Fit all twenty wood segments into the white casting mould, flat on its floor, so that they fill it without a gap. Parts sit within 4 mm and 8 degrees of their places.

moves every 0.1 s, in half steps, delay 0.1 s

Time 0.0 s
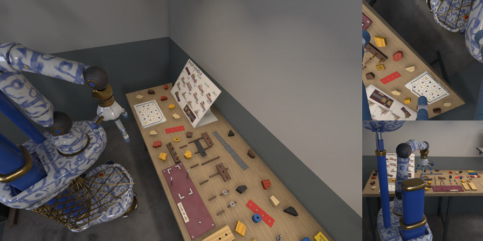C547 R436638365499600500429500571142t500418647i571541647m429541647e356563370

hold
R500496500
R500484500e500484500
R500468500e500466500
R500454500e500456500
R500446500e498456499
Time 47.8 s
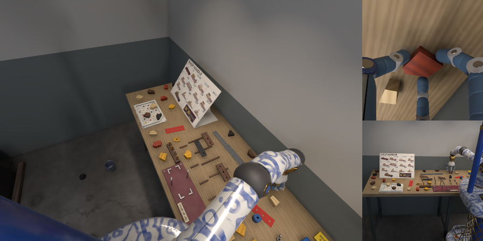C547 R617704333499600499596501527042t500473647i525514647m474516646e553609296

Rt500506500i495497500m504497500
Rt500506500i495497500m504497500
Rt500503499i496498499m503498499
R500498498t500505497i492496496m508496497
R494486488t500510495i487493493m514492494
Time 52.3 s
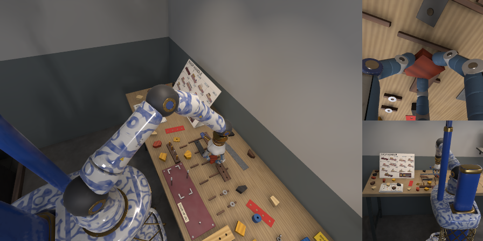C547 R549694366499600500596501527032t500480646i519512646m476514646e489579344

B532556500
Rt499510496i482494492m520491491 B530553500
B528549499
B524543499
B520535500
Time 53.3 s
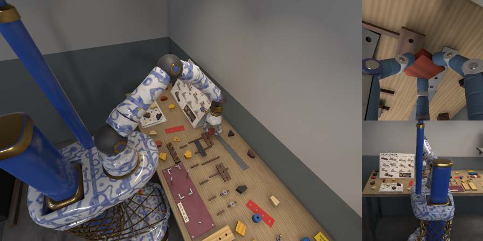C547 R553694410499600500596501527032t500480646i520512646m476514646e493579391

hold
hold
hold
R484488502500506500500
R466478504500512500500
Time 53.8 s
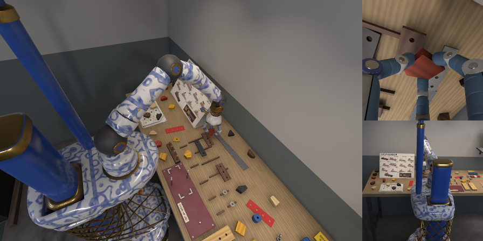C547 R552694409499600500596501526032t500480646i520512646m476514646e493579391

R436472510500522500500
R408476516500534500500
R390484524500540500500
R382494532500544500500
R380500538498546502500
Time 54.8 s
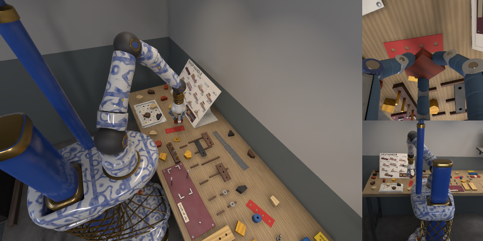C547 R496688429499600500589500454032t500480646i520512646m477515646e450565400

R400500574500546500500
R404500580500544502500
R410502582500544502500
R420506580502542500500
R440520566502534500500
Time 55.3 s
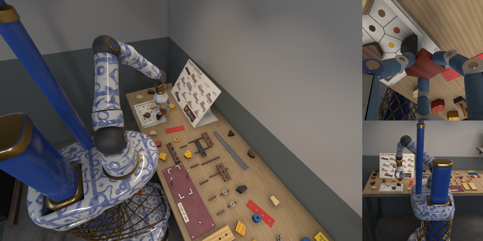C547 R473688448499600499566499424032t500480646i520512646m477515646e433570405

R460532548502524500500t499508496i482495492m520490490
R480532526502512502500
R494524508
hold
hold
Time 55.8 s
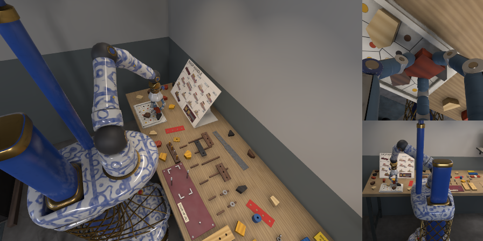C547 R466695456499600500554500416032t500479646i520512646m477514646e427579409

hold
R500500500
hold
R502500502498500500500
R506500504
R506504504498500500500
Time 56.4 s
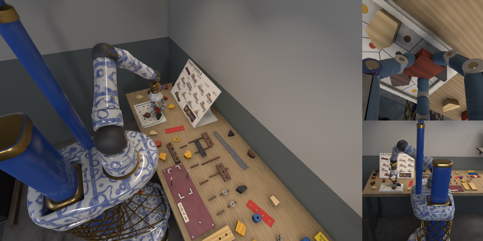C547 R466695457499600499554500416032t500479646i520512646m477514646e427579410

R504508502
R500510502
R500514502
R502516500
R502516498
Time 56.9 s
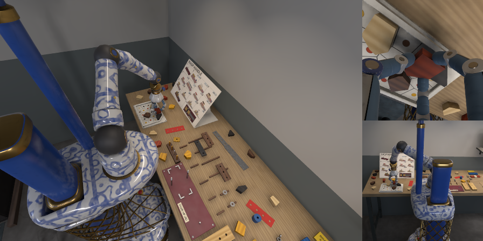C547 R467698457499600498554499416032t500479646i520512646m477514646e428581411

R500516498
R500514500
R500508500t499508497i481496492m521491490
hold
hold
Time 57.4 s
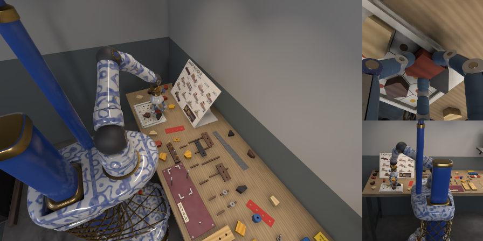C547 R467702457499600498554499416032t500479646i520512646m477514646e429584413

hold
R500502500t499504499i490498497m511495496
R500504500500502500500t500501500i499500500m501500500
Rt500499500i501500500m499500500
Rt500498500i502501500m499501500
R500500500t500498500i502501500m499501500
R500496500t500497500i502502500m499501500
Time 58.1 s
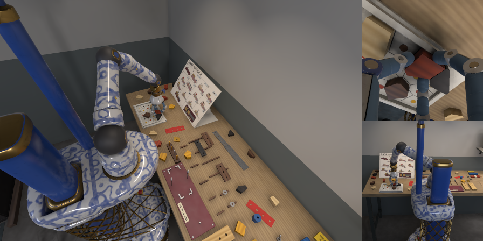C547 R467702457499600498553499415036t500477646i522512646m474515646e429584413

R500486500t500490500i508505500m493504500e492498498
R500480498i507504500m494503500
R506478486t500493500m496502500
R518478472i502501500m500499500
R534478446m502498500
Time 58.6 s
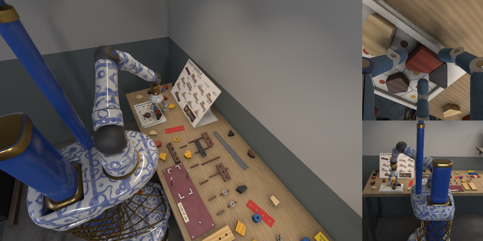C547 R467699456499600498553499415052t500467647i529517646m469519647e428582411

R548480424500502500500
R558488408
R564496400500502500500
R568498398
R570498396500502498500e556472478
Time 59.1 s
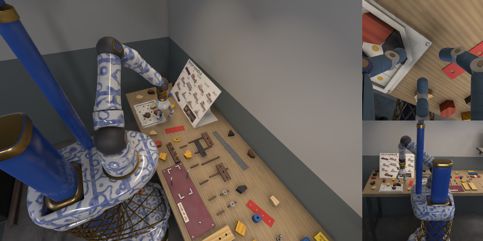C547 R482695433499600500552500415052t500467647i529517646m471517647e441568404

R568500398
R568500400498502500500
R570500400498502500500
R570498400498504500500
R568498400
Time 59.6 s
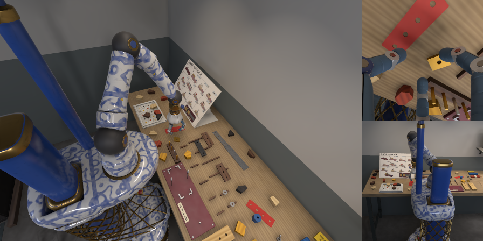C547 R499695408499600500551501414052t500467647i529517646m471517647e456564398

R568500398
R568500398498502500500e568500468
R568500400e566504466
R568500400500502498500e566506462
R570500398e566510460
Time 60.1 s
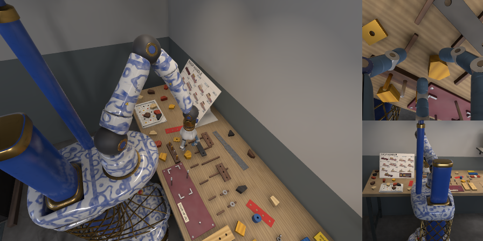C547 R517694382499600500549500413052t500467647i529517646m471517647e475562388

R568498398498502500500e564512458
R566498400498504500500e562514456
R564500398e560518454
R564500396500502498500e558522452
R564500396
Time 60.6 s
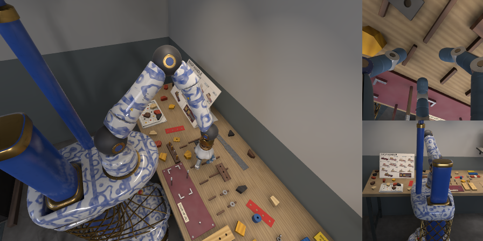C547 R535695354499600500547501412052t500467647i529517646m471517647e493566376

R562498398500502500500
R560500394
R558500394498502498500
R556500392
R556498392500502498500
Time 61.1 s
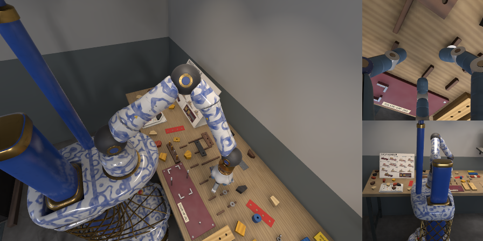C547 R553695323499600500545501411052t500467647i529517646m471517647e510576358

R554498390500504498500
R550500390e536546436
R546500392
R542502400500502498500
R532510418
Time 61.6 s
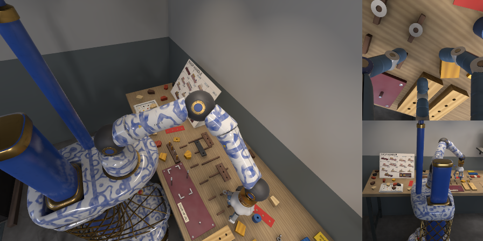C547 R566695297499600501543501410052t500467647i529517646m471517647e518586343

R520520444
R512522472
R504518492
R500510500
hold
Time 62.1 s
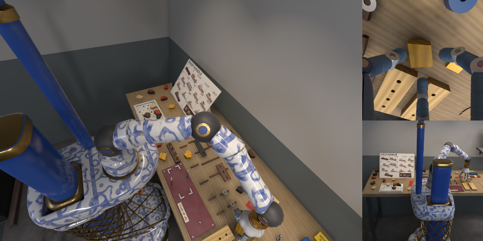C547 R571699283499600501543501410052t500467647i529517646m471517647e522595332

hold
R500504504
R500510506498498502500
R498516506498496502500
R498518504
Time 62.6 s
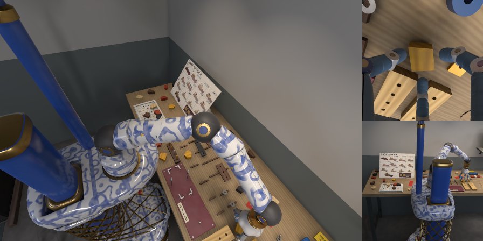C547 R571701284499600500544501410052t500467647i529517646m471517647e522595332

R498514502
R500510500
hold
hold
hold
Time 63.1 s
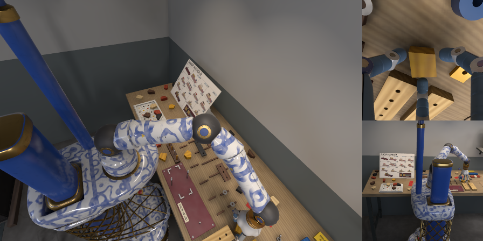C547 R571704284499600500544500410052t500467647i529517646m471517647e523597332

Rt500505500i496498500m504498500
hold
Rt500505500i496498500m504498500
Rt500505500i496497500m504498500
Rt500505500i496497500m504498500
Rt500501500i501500500m504498500
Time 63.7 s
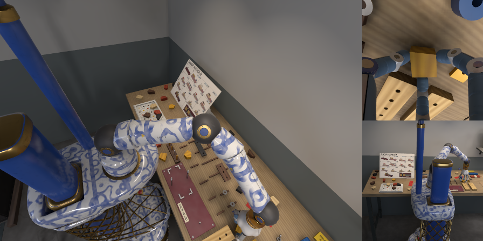C547 R571704285499600500544500410040t500473647i525515647m475514647e523597332

Rt500503499i497498499m503498499
Rt500505498i494496498m505497498
R500498504502498500500t500506498i491495497m506497498
R492484514502492500500t500507497i490494496m508496497
R484468528500484500500i490494496
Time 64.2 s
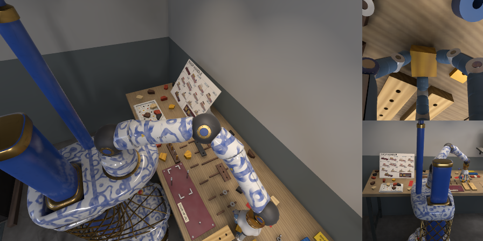C547 R571703286499600501546501411037t500475646i524515646m477513646e522595333

R468454554500468500500i490493496
R454446578500454500500m508496497e464418558
R444456594500444500500
R440476602500438502500
R438490604500436502500
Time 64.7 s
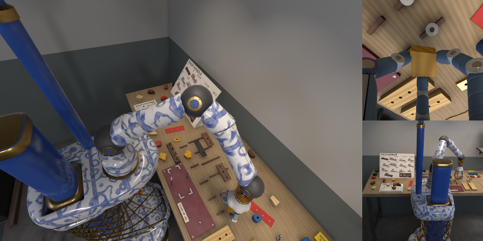C547 R560692304500600500576500435037t500475646i524514646m478513646e515579344

R438498606500436502500
R436500608500436502500
R438500606500436502500
R438500604500436502500
R438500604502438502500
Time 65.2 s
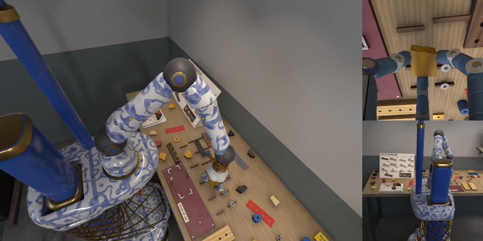C547 R543692332500600500599500489037t500475646i524514646m478513646e502564354

R440498604502438502500e458474536
R440498604500438502500
R440500604500438502500
R438500604500436502500i491492496m508497497
R438500604500436500500
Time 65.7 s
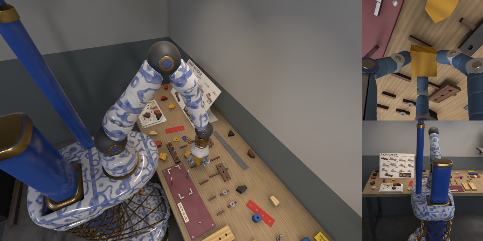C547 R525692363499600499585501552037t500475646i524514646m478513646e488556366

R440500604502438500500
R440500604502438502500
R440498604500438502500
R440498604500438500500
R438500604502438500500
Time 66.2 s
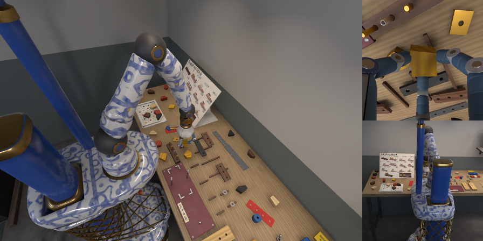C547 R510691388500600499547501588036t500474646i524514646m478513646e479555374

R440500604502438502500
R440500604500438502500
R440500604500436500500e460514544
R438500604500436500500e462516542
R438498604502438500500m506497498e468518538
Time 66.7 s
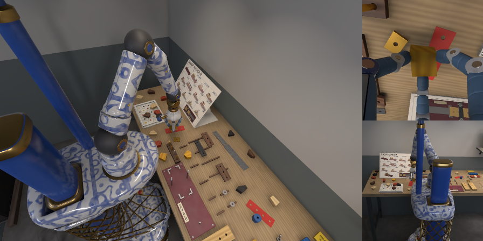C547 R492692419500600499483501599036t500474646i524514646m479513646e467558388

R440500604502438502500
R440500604502438502500
R440500604500438500500
R438500604502436500500
R438500604502436500500
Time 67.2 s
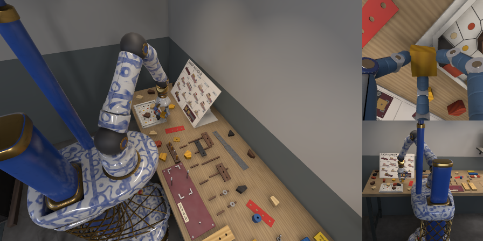C547 R477692445500600498435501576037t500474646i524514646m478513646e462564397

R440498602502438500500
R440500602502438500500e480548542
R442500600502440502500e482556544
R444500594502444502500
R456508576502454500500
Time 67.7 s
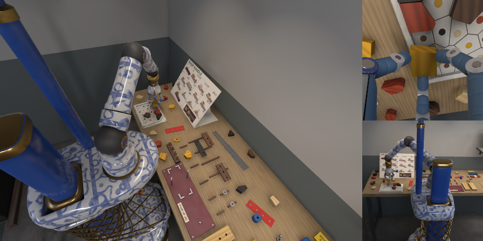C547 R461692472499600498404500528037t500474646i524514646m478513646e457577408

R470514552502468500500
R484516528502484500500
R496514510
hold
hold
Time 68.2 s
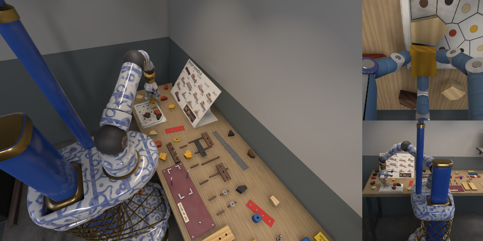C547 R455695482500600499400500508037t500474646i524514646m478513646e455587414

R500500498
hold
R500500500
R500502500500500502500
R500506500
